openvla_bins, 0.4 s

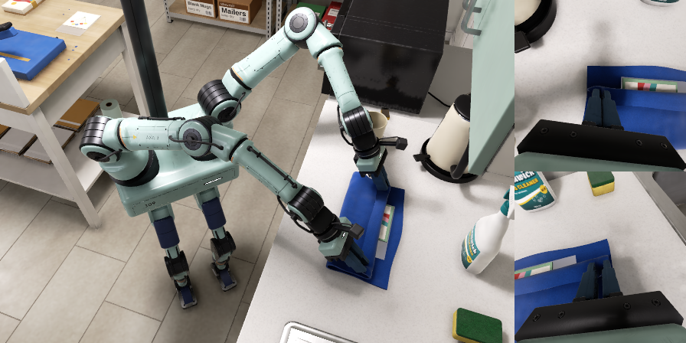R 253 226 1024, 64 68 35, -43 70 -57, 14. L 354 36 1180, 45 72 53, -45 69 -56, 6. Camera 971, -1 -64 -77

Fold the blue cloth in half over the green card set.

128 128 128 128 128 129 52 128 128 128 128 127 129 53
